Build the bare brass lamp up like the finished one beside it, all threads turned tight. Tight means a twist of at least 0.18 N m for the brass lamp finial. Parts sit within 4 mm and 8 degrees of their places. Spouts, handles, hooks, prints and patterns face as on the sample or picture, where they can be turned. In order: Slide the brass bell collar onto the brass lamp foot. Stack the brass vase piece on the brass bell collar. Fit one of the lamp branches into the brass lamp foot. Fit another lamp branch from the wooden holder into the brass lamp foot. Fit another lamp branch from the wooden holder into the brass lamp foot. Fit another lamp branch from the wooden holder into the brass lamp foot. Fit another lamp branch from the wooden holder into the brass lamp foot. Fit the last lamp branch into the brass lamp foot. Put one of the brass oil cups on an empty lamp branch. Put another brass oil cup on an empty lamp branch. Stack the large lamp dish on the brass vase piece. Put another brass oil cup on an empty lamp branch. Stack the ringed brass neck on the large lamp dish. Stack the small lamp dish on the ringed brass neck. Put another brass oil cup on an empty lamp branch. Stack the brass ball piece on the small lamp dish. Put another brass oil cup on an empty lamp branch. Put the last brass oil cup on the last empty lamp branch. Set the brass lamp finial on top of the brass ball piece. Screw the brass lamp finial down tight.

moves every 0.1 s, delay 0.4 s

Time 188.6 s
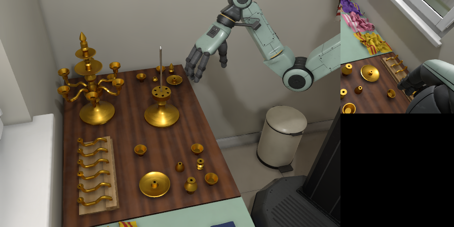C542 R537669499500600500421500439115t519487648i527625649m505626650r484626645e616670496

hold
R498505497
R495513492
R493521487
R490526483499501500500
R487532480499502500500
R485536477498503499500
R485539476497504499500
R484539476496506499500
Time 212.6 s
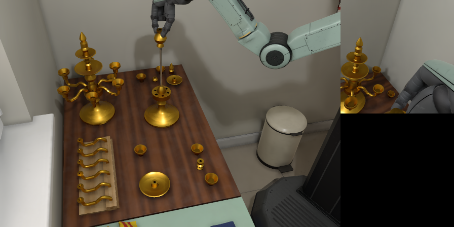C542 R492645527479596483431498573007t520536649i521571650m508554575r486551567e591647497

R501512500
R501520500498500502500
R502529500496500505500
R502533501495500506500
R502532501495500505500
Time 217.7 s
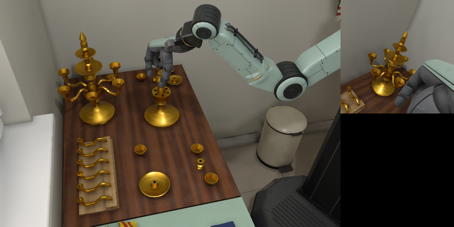C542 R489650461480597487440498580025t520525649i520587650m508552589r486548580e590648459

R494486474
R497492486
hold
R500500501
hold
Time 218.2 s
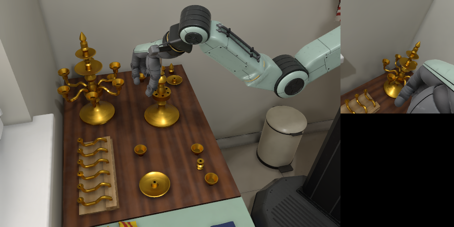C542 R483642442481597487440499580025t520525649i520587650m508552589r486548580e584636447

hold
hold
hold
R500501500
hold
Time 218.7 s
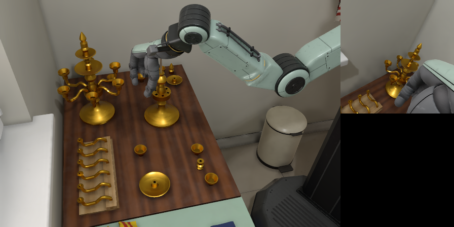C542 R482641441481597487439499580025t520525649i520587650m508552589r486548580e583635447

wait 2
Rt500499500i500501501m500500501
Rt500491502i501508502m499502514
Rt500478502i503523502m498512537
Rt500470500i507531500m496550555
Rt501475498i509527497m498566544
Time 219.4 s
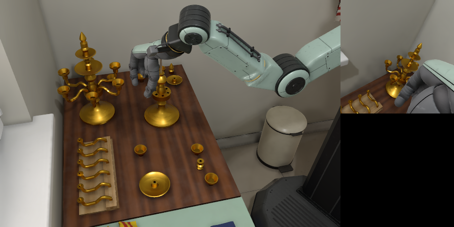C542 R482641440481597487439499580026t520525649i520588650m508552589r486548580e584635447

Rt500482497i508515497m502552520
Rm503527502
Rm503512500
Rm501508500
hold
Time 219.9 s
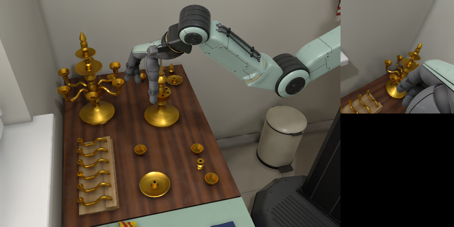C542 R482641441481597487439499580108t520491649i529623650m506613650r486548580e584635447

R500502500
R500506500e500506500
R500510500e500511500
R500514500e500515500
R500517500e500518500
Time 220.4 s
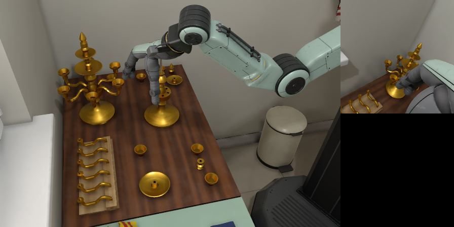C542 R482641441481597487439499580115t520487647i531625649m508626650r486548580e584635447

R500521500e500521500
R500524500e501523500
R500526500e502524500
R500524500e501523500
R500520500e500521500
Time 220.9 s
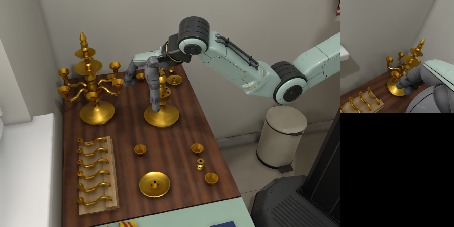C542 R482650441481597487439499580115t520487647i531625649m508626650r486548580e584644447

R500520500e500521500
R500521500e501521500
R500520500e501520500
R500518500e500519499
R500519500e500520499
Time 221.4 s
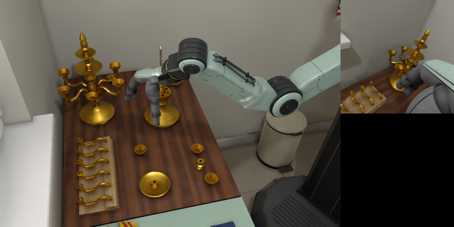C542 R482664441481597487439499580115t520487647i531625649m508626650r486548580e584657447

R501520500e500521499
R500521500e500521500
R500521500e500521500
R500520500e500520500
R500519500e500519499
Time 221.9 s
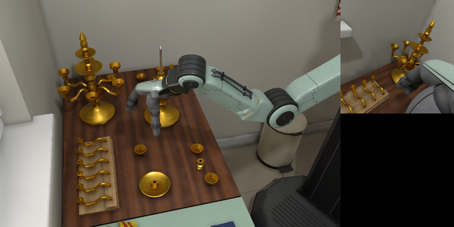C542 R482675441481597487439499580115t520487647i531625649m508626650r486548580e584668447

R500519500e500520499
R500521500e500521500
R500521500e501521500
R500519500e500520500
R501520500e500521499
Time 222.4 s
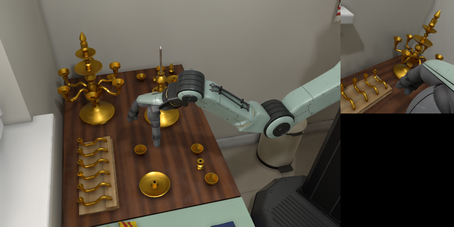C542 R482686441481597487439499580115t520487647i531625649m508626650r486548580e584680447

R501521500e501522500
R500520500e500520499
R500519500e500519499
R500519500e500519499
R500520500e500520500
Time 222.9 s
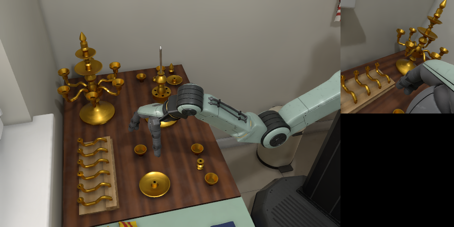C542 R482698441481597487439499580115t520487647i531625649m508626650r486548580e584691447

R500520500e500520500
R500518500e500519499
R500515500e499517499
R500511500e498514499
R500507500
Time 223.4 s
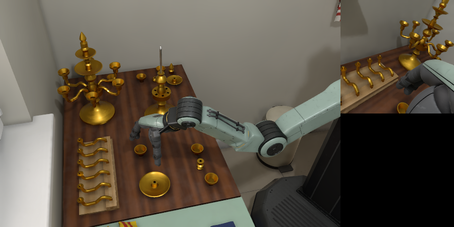C542 R482709441481597487439499580115t520487647i531625649m508626650r486548580e584702447

hold
hold
R501501500
hold
hold
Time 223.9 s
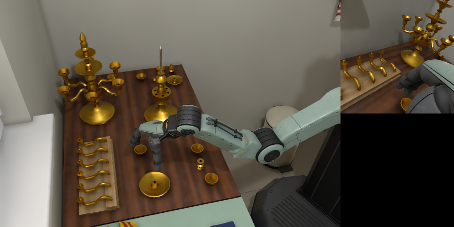C542 R482714441481597487439499580115t520487647i531625649m508626650r486548580e583708447

hold
B503500499
B511500495
B522500488
B533499482
B542499478
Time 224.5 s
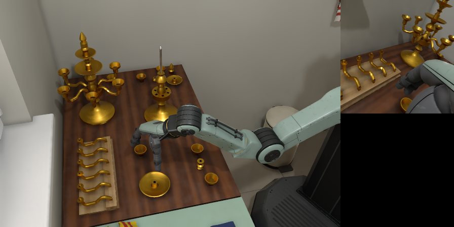C542 R482714441481597487439499580115t520487647i531625649m508626650r486548580e583708446

B548499476
R499500500 B553499474
B555499472
B555498471
R500501501 B552499472
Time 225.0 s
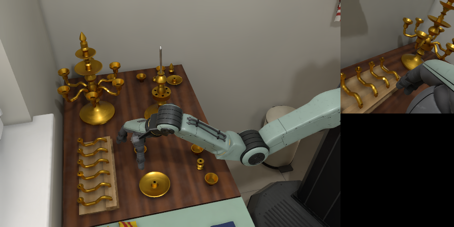C542 R464714444480597488445499584115t519487647i531625649m508626650r486548580e565708442

B547499477
B539499480
B530499484
R502499499 B519500491
R502498499 B509500497
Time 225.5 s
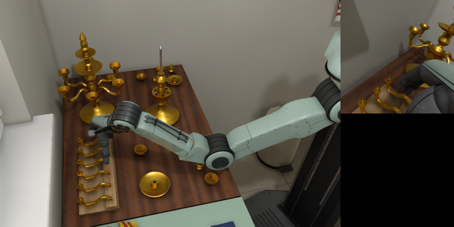C542 R436715450479597490454499589115t520487647i531625649m508626650r486548580e537708438

hold
hold
hold
hold
hold
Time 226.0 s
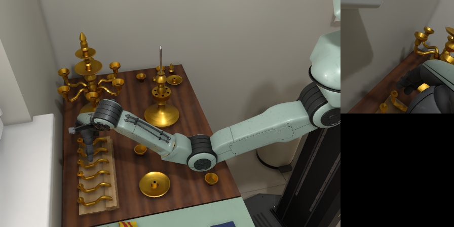C542 R428714452478597491457499590115t520487647i531625649m508626650r486548580e528708437

hold
hold
hold
hold
hold
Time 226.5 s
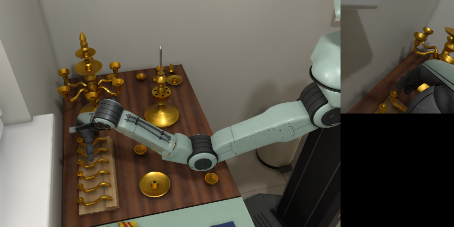C542 R428714453478597491457499590115t520487647i531625649m508626650r486548580e529708438

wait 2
R501513498502501500500t500508501i500494501m500497500
R502526496503502499500t500511501i500491501m500493500
R502533494506505496500t500513501i500489501m500490500
R501533493508507493500t500511500i500490500m500489500
R500526495506508491500t500511500i500490500m500489500
R498517499504509490500t500510500i500490500m500489500
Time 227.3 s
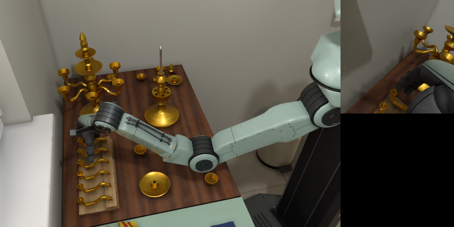C542 R429720452479598494459497591108t520494649i531619650m508623650r486548580e530711436

R497508501501508490500t500511500i500490500m500490500
R496502502498507490500t500511500i500490500m500490500
R496499503497506492500t500510500i500490500m500489500
R498500503497504495500t500510500i500489500m500489500
R499502502498502497500t500509500i500489500m500489500
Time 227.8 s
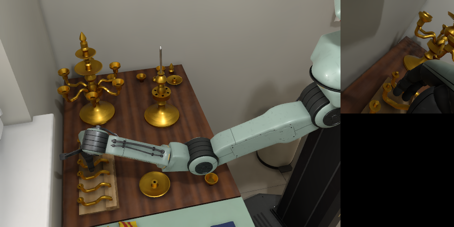C542 R429733451496600505472494596074t520511649i531602650m508605650r486548580e526702431

Rt500509500i500489500m500489500
Rt500509500i500489500m500489500
Rt500509500i500493500m500489500
Rt500503500i500495500m500495500
Rt500503500m500496500
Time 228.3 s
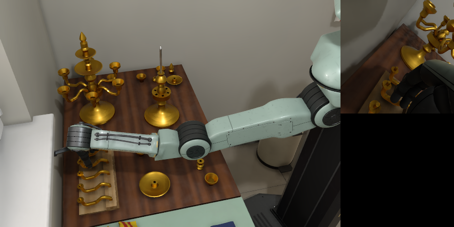C542 R428733452506600501478500598041t520526649i531585650m508588650r486548580e520687433

Rt500503499i500497499m500498499
R500502500t500502500i500500499m500499500
R499507500499501499500
R499513500
R500516501500500500500
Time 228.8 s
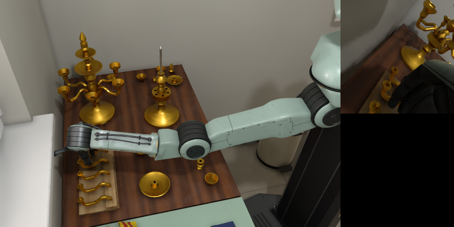C542 R428733452506600501478500598024t520534649i531577650m508577650r486548580e520687433

R500517500
R500515500
R500511500
R500506500
R500503500
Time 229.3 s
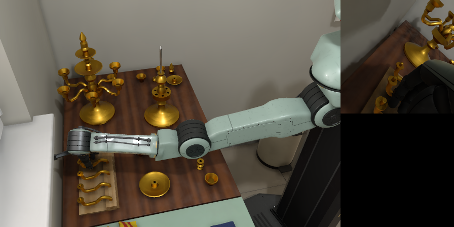C542 R428740452506600501479501598023t520535649i531577649m508578650r486548580e520687433

hold
hold
hold
Rt500504500i500498501m500496500
Rt500505500i500497501m500495500
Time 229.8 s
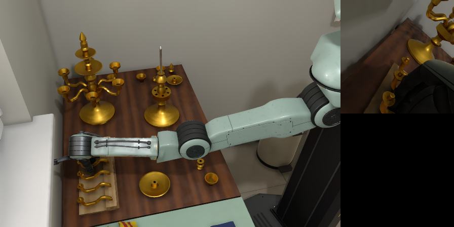C542 R428743452506600501479501598023t520535649i531577649m508578650r486548580e520688433

Rt500505500i500495500m500494500
Rt500505500i500493500m500494500
Rt499505500i500494500m500494500
Rt499505500i500494500m500494500
Rt500500499i500495499m500499499
Rt501510497i499495498m500495497r500500499
Rt502520493i498491496m499491495r500500496
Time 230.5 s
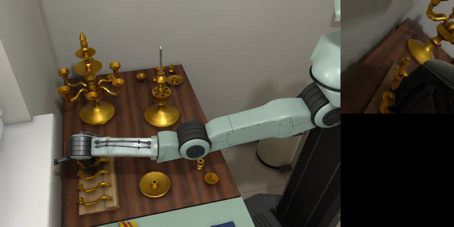C542 R428743452506600501479501598011t520541649i531571650m508570650r486548580e520688433

Rt503528489i497488495m499488494
Rt503526490r500500496
Rm499488494r500500497
Rr500500497
Rr500501497
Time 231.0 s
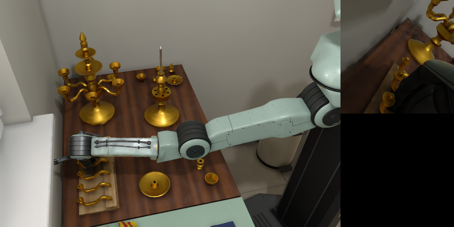C542 R428744452506600501479501598007t520542649i531568650m508568650r486548577e520688433

hold
Rr500501497
hold
Rr500501497
R500499500
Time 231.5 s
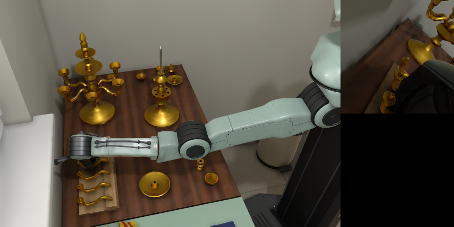C542 R428744452506600501479501598006t520543648i531568650m508568650r486549572e520688433

hold
Rr500502499
hold
hold
R501497500500500502500
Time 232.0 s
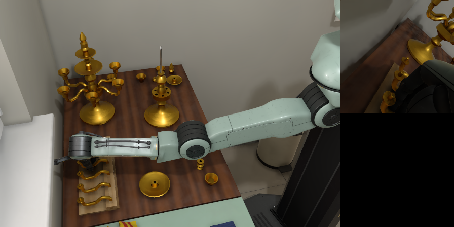C542 R428744452506600501479501598006t520543649i531568650m508568650r486551568e520688433

R501495500499500504500
R501494500
R501494501
R501493501
R500491500
R500488500
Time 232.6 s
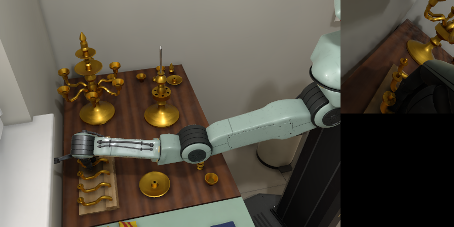C542 R428742452502600500479501598006t520543648i531568650m508568650r486552567e522693433

R501487500
R505486502502500500500
R510486504503500499500
R516487509504499499500
R520487517505499499500
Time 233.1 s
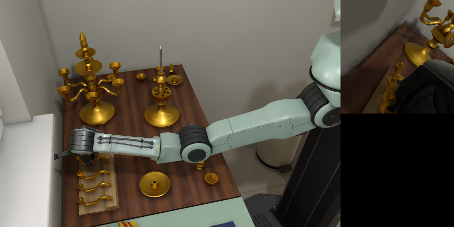C542 R428737452503600500479501598006t520543648i531568650m508568650r486552567e522692433

R519487527502500499500
R516486535499500499500
R513486538497500500500
R510487536496501501500
R509488530497501500500
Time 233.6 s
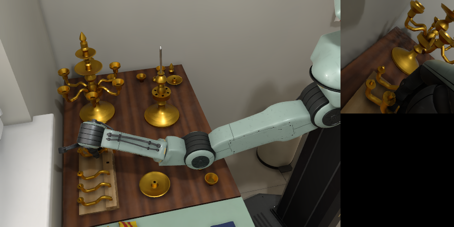C542 R436729460503600506478495597006t520543649i531568650m508568650r486552567e526703436

R508490524498501500500
R505494513
hold
hold
hold
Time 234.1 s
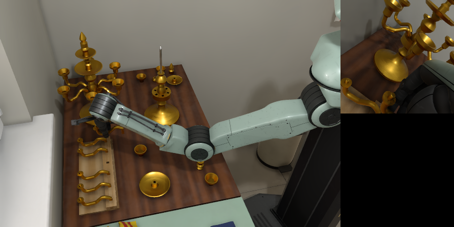C542 R442723478502600500479501598006t520543648i531568650m508568650r486552567e527706447

hold
hold
R500496500e500497500
R500491500e500491500
R500485500t502525490e500485500
R501480500e500481500
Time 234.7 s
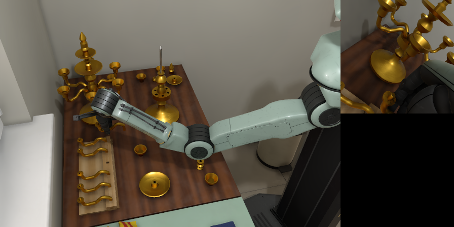C542 R442722479502600500479501598006t520543648i531568650m508568650r486552567e527706448

R501475500e499478500
R500475500e499477500
R500477500e499478500
R500478499e500479500
R500479499e500480500
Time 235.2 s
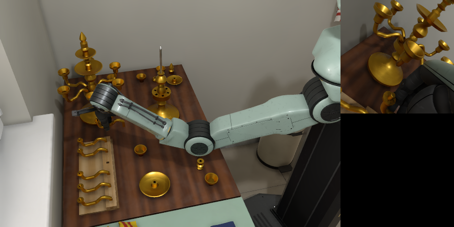C542 R442715479502600500479501598006t519543648i531568650m508568650r486552567e527697448

R500480500e500481500
R500482500e500482500
R500481500e500481500
R500481500e500481500
R501480500e500481500
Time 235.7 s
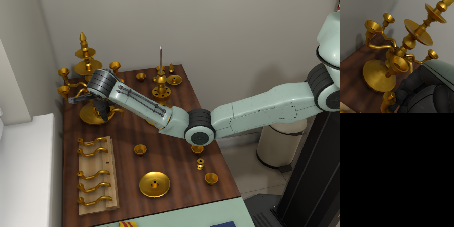C542 R442702479502600500479501598006t519543648i531568650m508568650r486552567e526686448

R501480500e500481500
R500480500e500481500
R500482500e500482500
R500482500e500482500
R500481500e500481500
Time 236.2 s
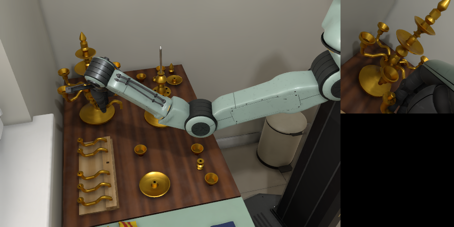C542 R442692479502600500479501598006t519543648i531568650m508568650r486552567e526675448

R500481500e500481500
R500483500e501483500
R501488500e502486500
hold
hold
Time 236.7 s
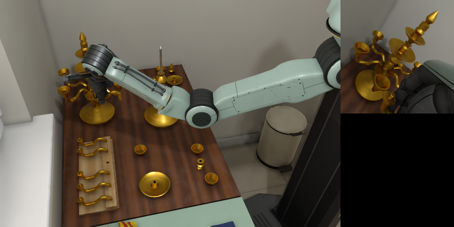C542 R442682479502600500479500598006t519543648i531568650m508568650r486552567e526665448

hold
hold
hold
R506502512
R511507526500501500500
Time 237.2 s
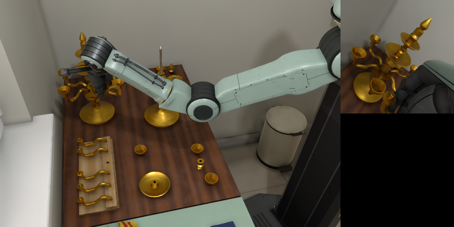C542 R442678479502600500479501598006t519543648i531568650m508568650r486552567e527661448

R513508538500502500500
R513507545500503500500
R513506549500505501500
R513505550500506501500
R513506551500507501500
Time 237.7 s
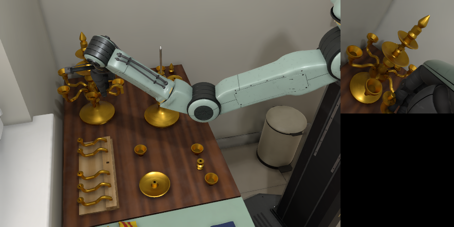C542 R445680487502600500480500598006t519543648i531568650m508568650r486552567e529665453

R513508551500509501500
R515511549500510501500
R517515546501512501500
R522523539501514500500
R526529529501515500500
